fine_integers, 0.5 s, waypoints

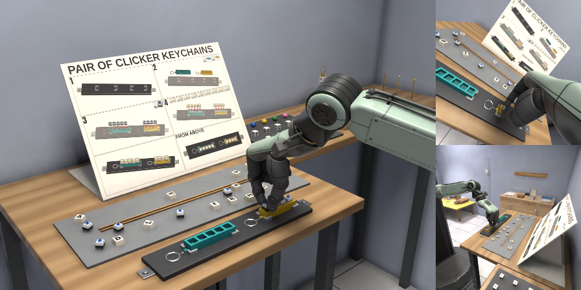R 494 156 46, 4 -2 -100, 100 5 4, 0, tips 19 43 148, 22 70 150, 8 53 78, -13 51 69. Base. Camera -148 647 486, 80 -47 -38, -51 -86 0
49420,15562,4568,21308,22458,175,0,1930,4339,14836,2199,6979,14979,832,5346,7778,-1346,5064,6899,0,0,0

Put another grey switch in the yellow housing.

49414,15575,4155,21317,22457,191,0,1930,4226,14842,2188,7080,14980,829,5353,7816,-1343,5067,6891,11,0,0
